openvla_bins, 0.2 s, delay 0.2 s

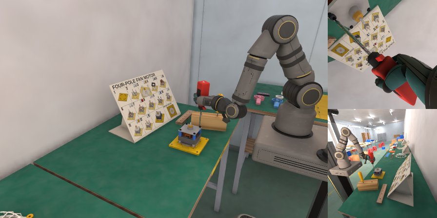R 168 -63 1007, -2 -42 91, -100 -2 -3, 9, tips 11 23 100, 19 49 103, 4 41 104. Base. Camera 577, 1 -92 -40

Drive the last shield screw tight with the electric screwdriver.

128 128 128 128 128 128 0 128 128 128 128 128 128 128 128 128 128 128 128
